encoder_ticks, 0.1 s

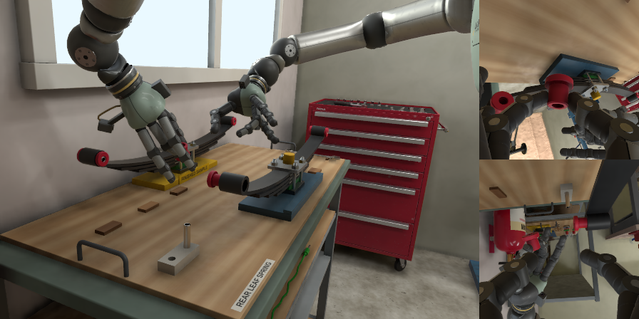R joints 82 50 -99 96 -30 33 -33, 560 -58 208, -1 86 -51, -100 -1 1, 44, tips 0 -32 145, 23 101 131, 0 30 147, -23 102 129. L joints 102 17 -134 63 -26 63 -81, 612 52 185, -32 -57 -75, 50 -78 38, 14, tips 0 16 145, 23 -79 145, 0 -16 146, -23 -78 145. Torso joints 802. Base. Camera 226 620 343, 40 -88 -26, -91 -42 5
2977,2612,927,3136,1711,2420,1673,44,0,-32,145,23,101,131,0,30,147,-23,102,129,3204,2242,527,2769,1747,2762,1125,14,0,16,145,23,-79,145,0,-16,146,-23,-78,145,802,0,0,2048

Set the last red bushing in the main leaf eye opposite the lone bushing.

2955,2601,940,3133,1738,2418,1676,44,0,-32,145,23,103,129,0,30,147,-23,102,129,3228,2166,468,2742,1791,2864,1026,0,0,0,138,23,-78,145,0,7,136,-23,-78,144,802,0,0,2048
